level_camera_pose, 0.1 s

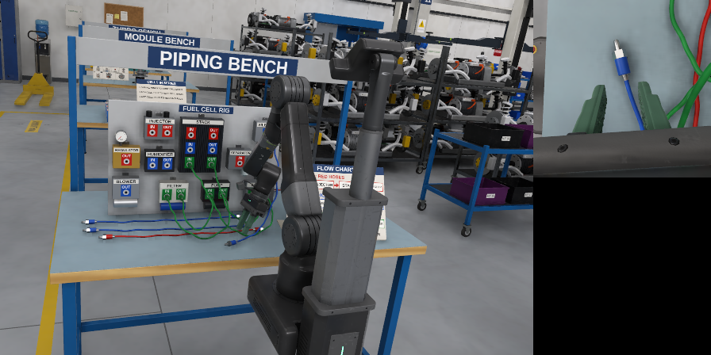R -16 690 1571, -34 92 -19, -49 0 87, 33. Base. Camera 753, 3 30 95, 99 -11 0
R496673643466592481451500587033 B500500500

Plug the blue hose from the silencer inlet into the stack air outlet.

R492679641466592481451500587033
